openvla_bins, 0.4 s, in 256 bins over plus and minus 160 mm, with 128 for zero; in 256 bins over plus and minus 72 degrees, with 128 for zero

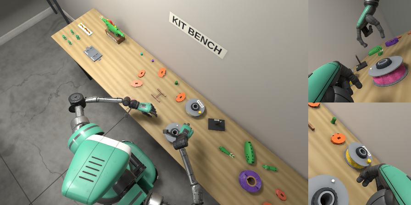R 183 196 1074, 1 36 93, 54 -79 30, 69, tips 15 4 124, 24 89 125, 6 89 125, -10 40 66, -21 39 59. L -6 99 1195, 54 55 63, -80 12 59, 21, tips 15 -22 124, 15 -71 125, 6 -44 74, -10 -40 66, -22 -39 59. Base. Camera 1228, -1 -36 -93

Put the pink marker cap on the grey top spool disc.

129 128 126 128 128 128 184 128 128 128 128 128 128 128 128 128 128 128 128 128 128 128 79 83 147 114 103 127 54 128 128 128 128 128 128 128 128 128 128 128 128 128 128 128 128 128 128
